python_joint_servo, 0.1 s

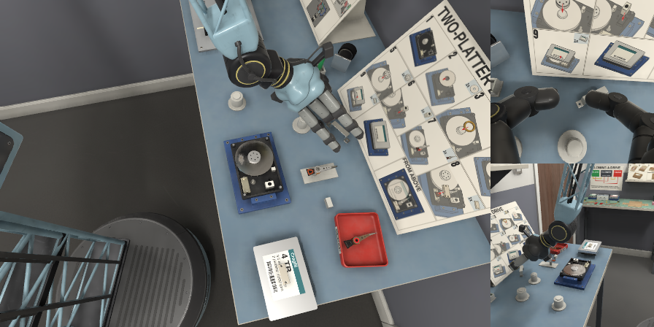R joints -66 67 -18 105 41 -33 93, 642 520 93, 76 19 -63, 29 -95 6, 30, tips 0 -28 157, 30 124 157, 0 26 160, -30 125 157. Torso joints 696. Camera 472 103 658, -4 37 -93, 99 10 -1
arm.servo_j([-1.152, 1.163, -0.306, 1.826, 0.707, -0.578, 1.623])
arm.gripper.move(0.030)
arm.move_thumb(0.000, -0.028, 0.157)
arm.move_index(0.030, 0.124, 0.157)
arm.move_middle(0.000, 0.026, 0.160)
arm.move_ring(-0.030, 0.125, 0.157)
torso.move(0.696)

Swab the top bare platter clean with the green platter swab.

arm.servo_j([-1.213, 1.192, -0.316, 1.742, 0.819, -0.545, 1.566])
arm.gripper.move(0.031)
arm.move_thumb(0.000, -0.028, 0.158)
arm.move_ring(-0.030, 0.124, 0.157)
